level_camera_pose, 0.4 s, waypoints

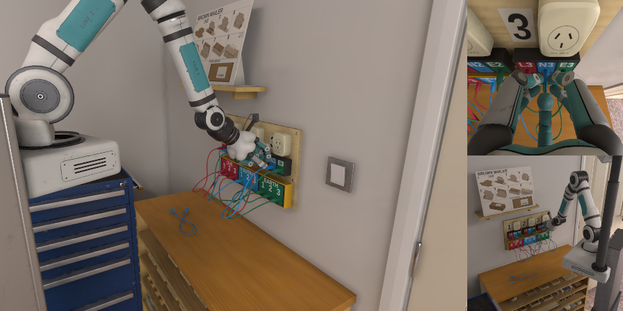R 98 272 939, 65 63 43, -10 63 -77, 21, tips 0 -18 147, 17 -5 147, 9 14 146, 12 -17 93, -16 -5 147. Camera 593, 0 26 97, 100 -2 0
R525568485565563543490563423021t500500500i500500500m500500500r500500500l500500500

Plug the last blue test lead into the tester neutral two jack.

R504564484564563544491563423021m500500501
